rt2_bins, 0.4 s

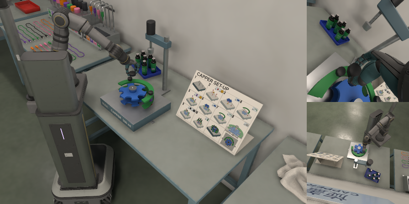R 83 -398 200, 0 0 -100, 58 -81 0, 39, tips 12 13 104, 20 64 105, 6 65 105. Base. Camera -1281 -448 1082, 77 -5 -63, -5 -100 1

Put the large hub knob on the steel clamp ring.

0 74 124 123 128 128 114 179 128 128 128 128 128 128 128 128 128 128 128 128
